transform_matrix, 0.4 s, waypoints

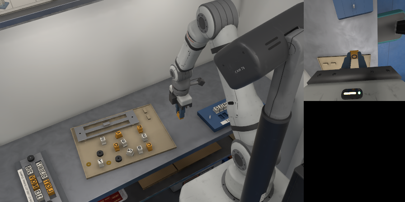R 499 -34 112, 0 0 -100, -99 11 0, 20. Base. Camera -361 558 1159, 64 -34 -68, -50 -86 -4
matrix: -0.115 -0.993 -0.001 0.499 -0.993 0.115 0.001 -0.034 -0.001 0.001 -1.000 0.112; gripper: 0.020
base: 0.000 0.000 0.000

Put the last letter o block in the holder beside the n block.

matrix: -0.055 -0.998 -0.003 0.474 -0.998 0.055 -0.005 -0.174 0.005 0.003 -1.000 0.111; gripper: 0.000
